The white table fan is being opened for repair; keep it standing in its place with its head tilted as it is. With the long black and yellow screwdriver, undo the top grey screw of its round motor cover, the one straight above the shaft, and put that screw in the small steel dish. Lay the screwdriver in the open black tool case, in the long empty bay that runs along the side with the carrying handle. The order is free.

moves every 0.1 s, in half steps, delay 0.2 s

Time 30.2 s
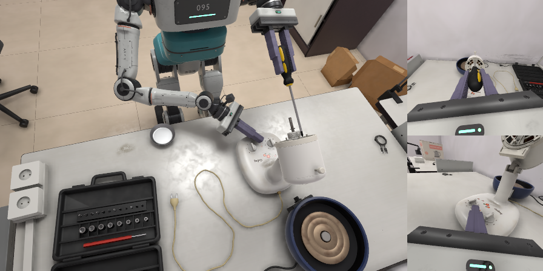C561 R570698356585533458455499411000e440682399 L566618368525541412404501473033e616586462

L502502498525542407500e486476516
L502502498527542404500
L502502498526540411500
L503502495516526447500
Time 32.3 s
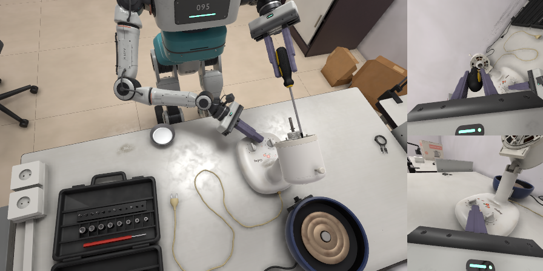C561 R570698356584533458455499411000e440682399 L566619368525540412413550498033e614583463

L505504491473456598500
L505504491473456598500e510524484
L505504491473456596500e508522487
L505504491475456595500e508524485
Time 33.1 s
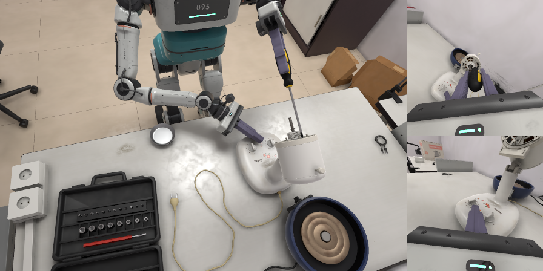C561 R570698356584533458455499411000e440681399 L566618368525540412464419453033e618594456

L505504491475456597500
L505506493473456598500e501526484
L505506493473456598500
L505506493475456597500
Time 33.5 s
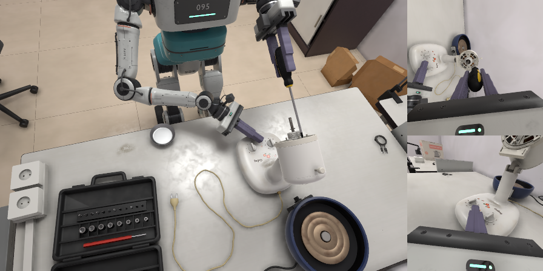C561 R570698356585533458455499411000e440682399 L566618368525540412542413473033e619599453

L503506491475456597500
L503506491475456597500e499528482
L503506491475456597500e499526484
L503508493475456597500e499532482
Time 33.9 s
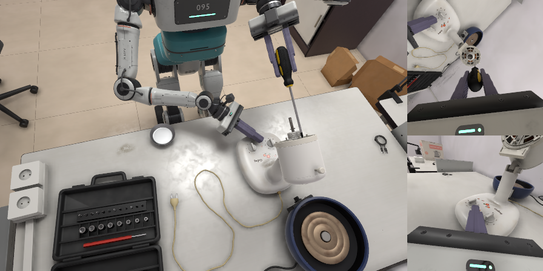C561 R570698357585533458455499411000e440682399 L566618368525540412593464510033e620606449

L503508493473456596500e499536480
L503506491473458596500e497536480
L503506491475458597500e497538480
L503506491473456598500e495532483
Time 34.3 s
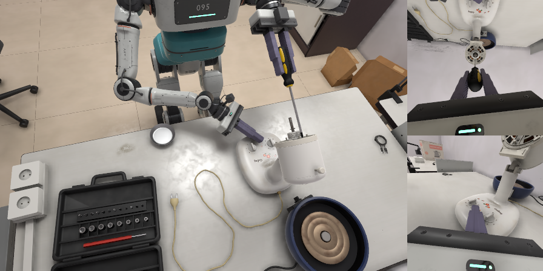C561 R570698356584533458455499411000e440682399 L566618368525540412578545543033e619613444

L501506492473456598500e496518490
L503504491475458597500e494518491
L503504491476460589500e495530485
L503506491485476557500
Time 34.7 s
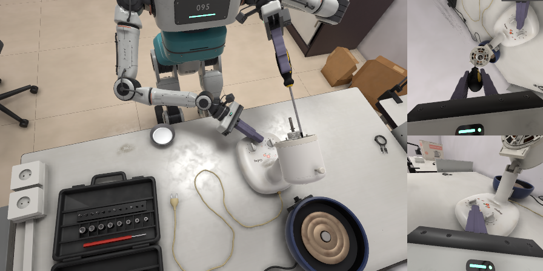C561 R570698356584533458455499411000e440682399 L566618368525541412511589544033e618618441

L503506491495492521500
hold
hold
L500502498
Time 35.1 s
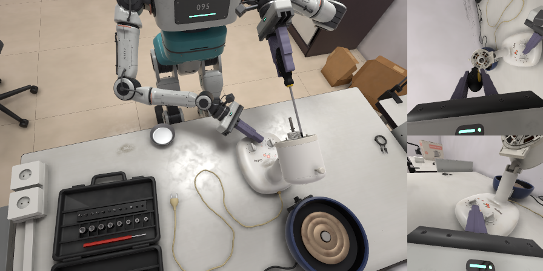C561 R570698356584533458455499411000e440681399 L566618368525541412493591540033e617620440

L498500502501504496500
L500500502512518462500
L502500500522536423500
L502500498526542409500
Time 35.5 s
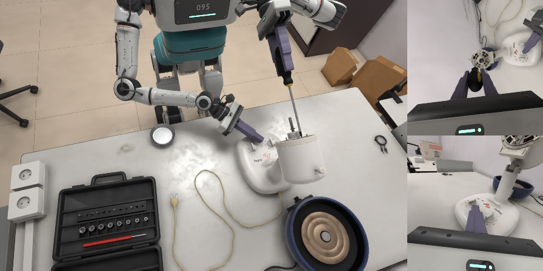C561 R570698356585533458455499411000e440681399 L566618369525541412517587545033e618619441

L502502498526544409500e508462525
L502502498527544406500
L502502498527544406500
L501502496527544406500
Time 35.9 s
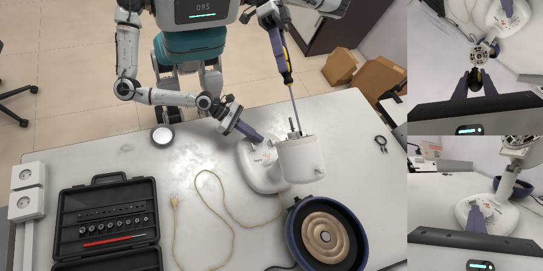C561 R570698356585533458455499411000e440682399 L566618369525541412581540542033e619611445

L502502498527544406500e502466522
L502502498525544407500
L502502498525544407500
L501502496527544406500
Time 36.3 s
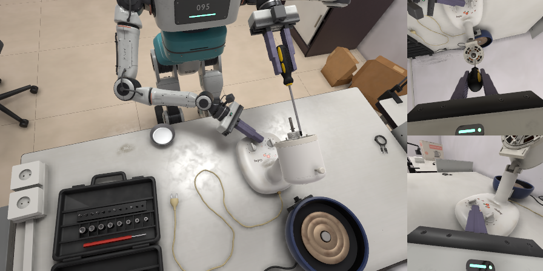C561 R570698356585533458455499411000e440682399 L566618369525540412594467512033e620604450

L502502498527544406500
L502502498527542406500e495468519
L502502498527542406500
L499502496527544406500
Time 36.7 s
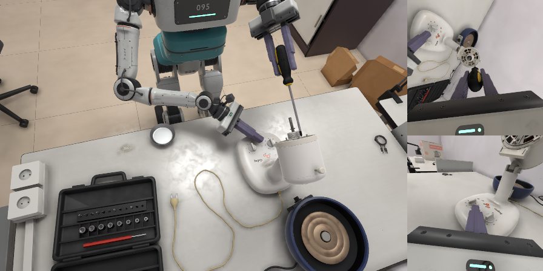C561 R571698356585533458455499410000e440682399 L566618369525540412554419478033e619598454

L501502496527544406500
L504504497527544406500e495474519
L502504498527544406500
L502502498527542406500
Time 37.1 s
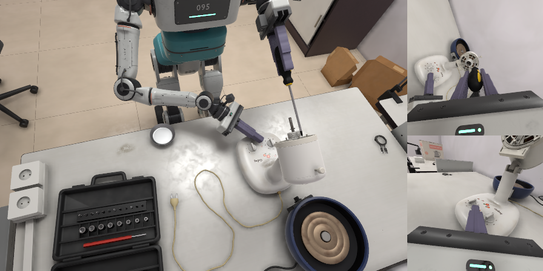C561 R570698356584533458455499411000e440681399 L566618369525540412468418453033e618593457

L501502496527542406500
L501502496527544406500e491476518
L502502498527544406500
L502502498527544406500
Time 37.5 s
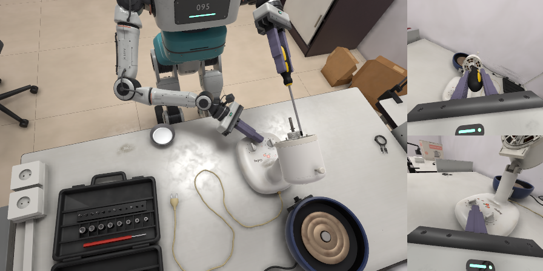C561 R570698356585533458455499411000e440682399 L566618369525541412411474463033e617588461

L502502498527544406500
L502502498525542407500e487476518
L501502496525544407500
L501500496527544406500
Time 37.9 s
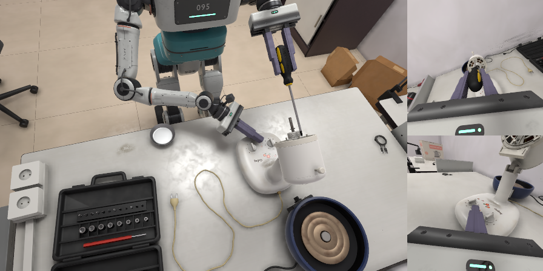C561 R571698356585533458455499410000e440682399 L566618369525540412411546496033e614583464

L504502497526540413500
L502502498515524445500
hold
hold
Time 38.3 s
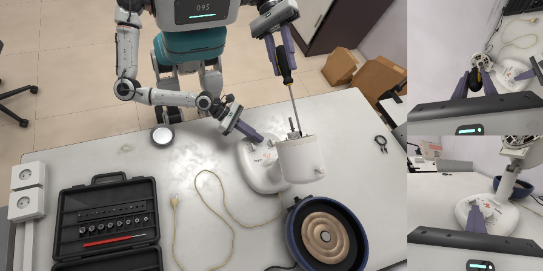C561 R570698356585533458455499411000e440682399 L566618369525541412448582523033e612580467

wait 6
L503504495
L505506493
L505506491
L504506489499498506500
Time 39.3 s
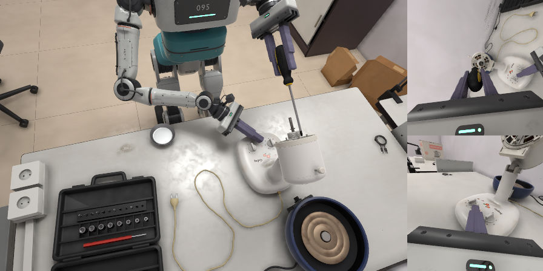C561 R570698356585533458455499411000e440682399 L566618368525541412448582523033e612580467

L503506491490482540500e503504493
L503506491480464576500e508512487
L503506491474458591500e511522482
L503506491473456596500e515526481
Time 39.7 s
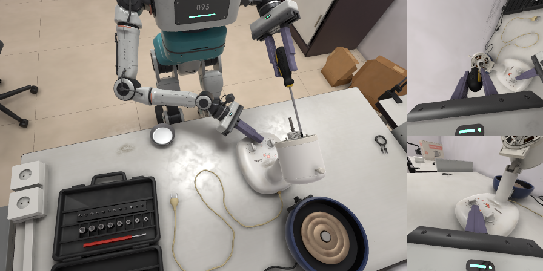C561 R570698356584533458455499411000e440682399 L566618368525540412424564508033e613581465

L505504491473456598500e514524484
L505504491473456598500e512524486
L503506491473456598500e512526484
L503506491475456595500e509524482
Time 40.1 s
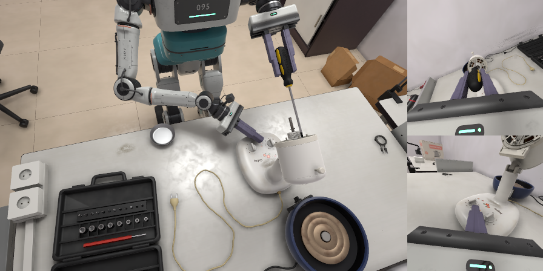C561 R570698357585533458455499411000e440682399 L566618368525540412404496471033e616586461

L503504491475456595500e509524482
L505506493473456598500e512528484
L505506493473456598500
L505504491475456597500
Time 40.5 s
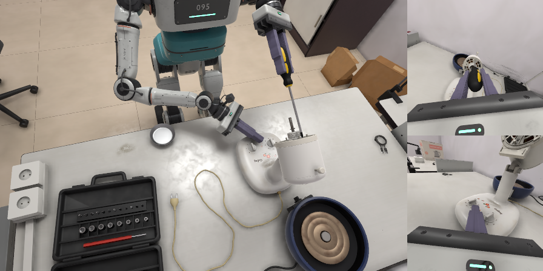C561 R570698356585533458455499411000e440682399 L566618368525540412438437453033e617591458

L505504491475456597500
L505506493473456596500e506524487
L505508493473456596500
L503506493475456597500
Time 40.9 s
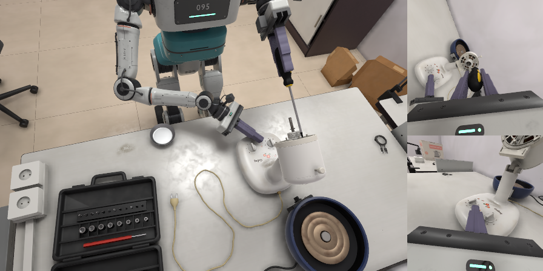C561 R570698356584533458455499411000e440682399 L566618368525540412514409462033e619597454

L503506491475456597500
L503506493475456597500e503526483
L503506493473456598500
L503508493473456598500
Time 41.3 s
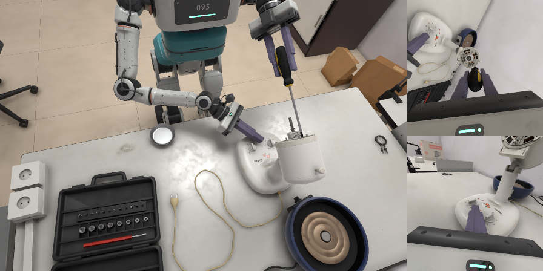C561 R570698357584533458455499411000e440682399 L566618368525540412580440495033e619603450

L503506491475456597500e501532484
L503506491475458595500e499530484
L503506491475458595500e499534482
L503506491473456598500e497536480
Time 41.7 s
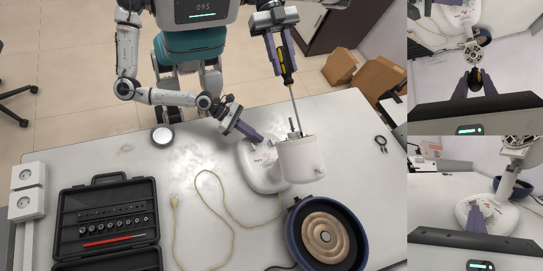C561 R570698357585533458455499411000e440682399 L566618368525540412594510532033e619609446

L503506491473456598500e495536481
L503506491473456598500e495538481
L503506491473456598500
L503506491476460589500
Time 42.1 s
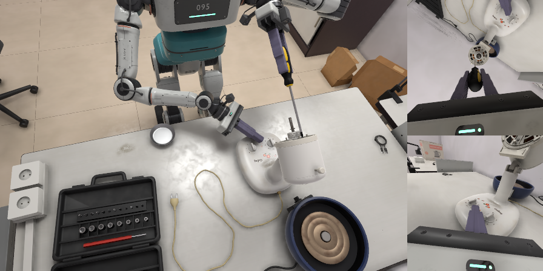C561 R570698357585533458455499411000e440682399 L566618368525540412539579548033e618616442

L503506491485476555500
L503506491495492521500
hold
hold
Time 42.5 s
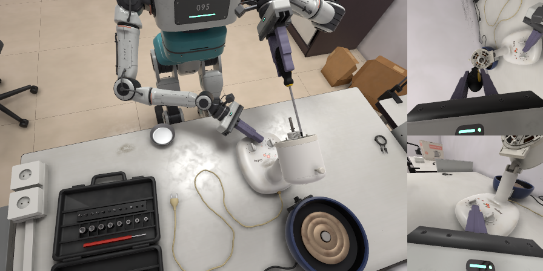C561 R570698357584533458455499411000e440682399 L566618368525540412494591540033e617622439

L500502498
L498500502501504496500
L498500502512520462500
L502500500522536423500
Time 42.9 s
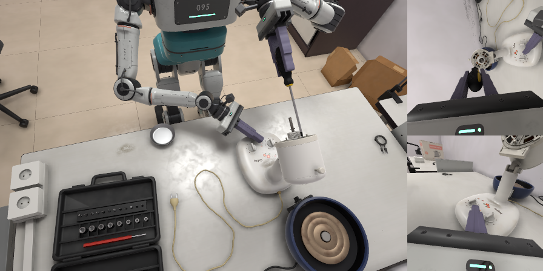C561 R570698356585533458455499411000e440682399 L566618368525541412494591540033e617622439

L502500498526542409500e512458524
L502502498525542407500
L502502498525544407500
L502502498528544408500
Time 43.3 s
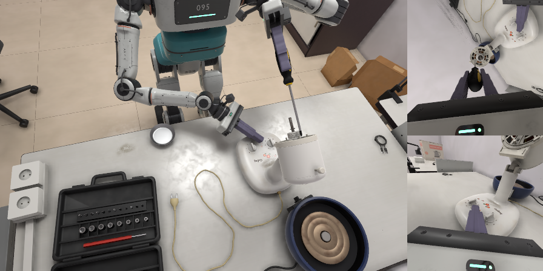C561 R570698356584533458455499411000e440682399 L566618369525540412561564547033e619614443

L502502498528544408500
L501502496527544406500e504466522
L502502498527544406500
L502502498525544407500
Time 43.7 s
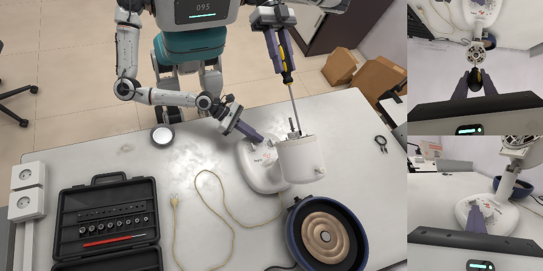C561 R570698356585533458455499411000e440682399 L566618369525541412596505529033e620607448

L501502496525544407500
L502502498527544406500e497468521
L502502498527544406500
L502502498527544406500
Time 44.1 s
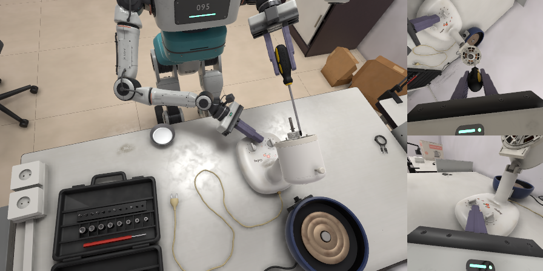C561 R570698356585533458455499411000e440682399 L566618369525541412576436492033e620600452

L501504496527542406500
L501502496527544406500e495472519
L502502498527544406500
L504500497525544407500
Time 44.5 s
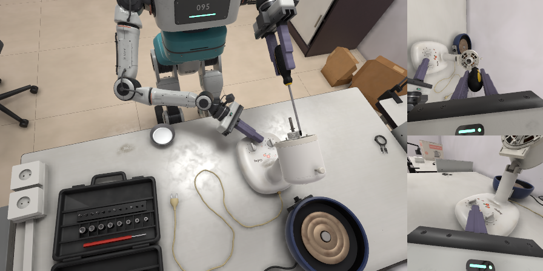C561 R570698356585533458455499411000e440682399 L565618369525541412508409460033e619595456

L501502496525544407500
L502502498527544406500
L502502498527542406500e489472518
L502502498527542406500
